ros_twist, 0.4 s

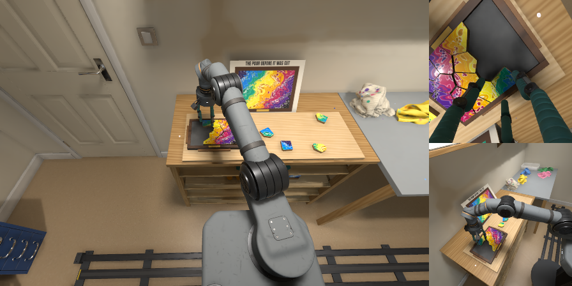R 692 183 77, 0 -1 -100, -2 100 -1, 65. Base. Camera 12 167 813, 58 -2 -82, -3 -100 0

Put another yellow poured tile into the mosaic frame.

twist: {linear: {x: -0.064, y: -0.213, z: 0.024}, angular: {x: -0.01, y: 0.00, z: -0.52}}
gripper: {position: 0.065}
cmd_vel: {linear: {x: 0.000, y: 0.000}, angular: {z: 0.000}}
